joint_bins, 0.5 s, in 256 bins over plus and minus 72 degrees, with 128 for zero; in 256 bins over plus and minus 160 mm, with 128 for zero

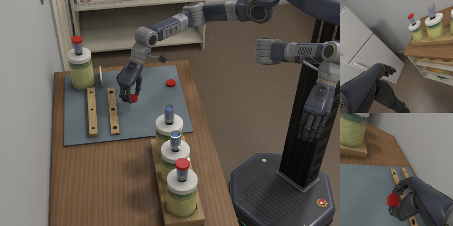R joints 65 68 -76 75 70 -59 -8, 584 -388 926, 0 0 -100, 98 20 0, 33, tips 15 21 124, 24 69 125, 6 70 125, -10 40 60, -21 40 54. L joints -58 81 56 137 -78 -98 -51, 355 237 1084, 0 0 -100, -94 -34 0, 96, tips 15 12 123, 21 -106 124, 4 -106 125, -13 -107 122, -28 -104 102. Torso joints 586. Base. Camera 1417 803 2158, -48 -56 -67, -76 65 0

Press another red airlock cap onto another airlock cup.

111 145 136 134 128 113 153 50 128 128 128 128 128 128 128 128 128 128 129 127 128 129 126 128 128 128 128 128 128 128 255 128 128 128 128 128 128 128 128 128 128 128 128 128 128 128 129 128 128 128
